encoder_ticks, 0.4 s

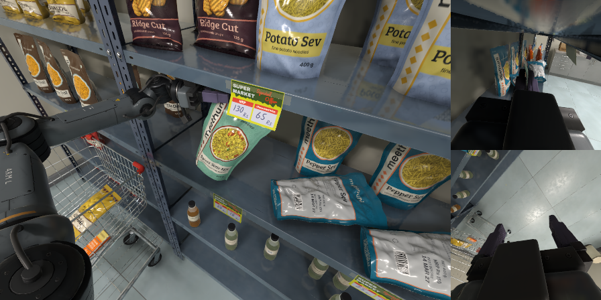R joints 170 12 -137 112 -38 64 -172, 383 -86 289, 0 0 -100, 0 -100 0, 94. L joints 72 108 -79 90 24 63 104, 443 560 311, 68 -73 5, -73 -68 -6, 6. Torso joints 353. Base. Head 63 40. Camera 198 76 577, 34 68 -64, 89 -45 0
3977,2182,493,3318,1619,2774,86,94,2871,3275,1147,3073,2316,2762,3236,6,353,0,0,2048,2767,2504

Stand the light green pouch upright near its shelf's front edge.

3977,2182,493,3317,1619,2773,86,94,2889,3295,1124,3097,2338,2777,3245,3,353,0,0,2048,2766,2504
